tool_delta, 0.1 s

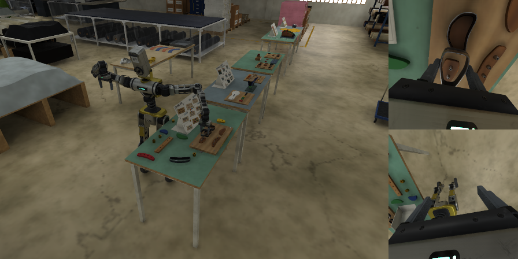R -772 862 2002, 0 100 0, -90 0 43, 110. L 111 1225 1853, 0 100 1, 90 0 -43, 61. Base. Camera 1313, 1 54 84, 100 -1 0

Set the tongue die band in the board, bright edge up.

R498500500500500500500 L501500499500500500490 B531499492
